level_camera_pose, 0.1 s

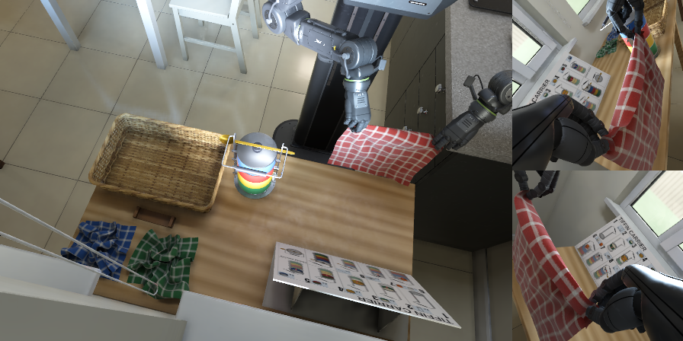R 306 800 515, 0 100 0, 22 0 -98, 0, tips 16 39 103, 20 50 106, 5 43 104, -8 36 47, -18 35 43. L 534 800 463, 0 100 -1, 79 0 61, 0, tips 13 -36 103, 20 -47 105, 5 -45 105, -8 -36 47, -18 -35 43. Base. Camera 1069, 4 91 42, 100 -4 0
R576700379500600500522500402000t500500500i500500500m500500500r500500500l500500500 L634700366500600499579500561000t500500500i500500500m500500500r500500500l500500500 B500500500

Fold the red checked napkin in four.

R578703385500600500522500402000t498505498i498491497m500498499r500499500 L635703372500600500580500561000t500493497i499505498m500504498
